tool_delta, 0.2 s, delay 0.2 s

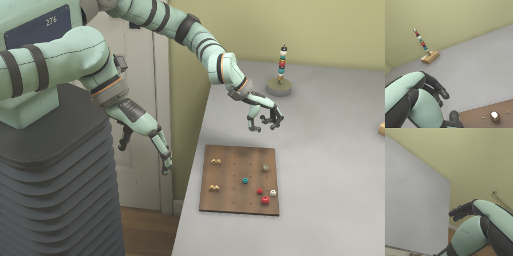R -81 566 681, 0 100 0, 84 0 -55, 81, tips 13 -10 103, 18 89 104, 3 90 105. L 193 783 1043, 10 93 -34, -97 2 -25, 14, tips 14 -21 91, 14 -58 92, 6 -37 62. Base. Camera 875, 0 60 80, 100 0 0

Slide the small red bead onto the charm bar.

R499500500500500500500 L563545563505506486501t500500500i500500500m500500499 B500500500
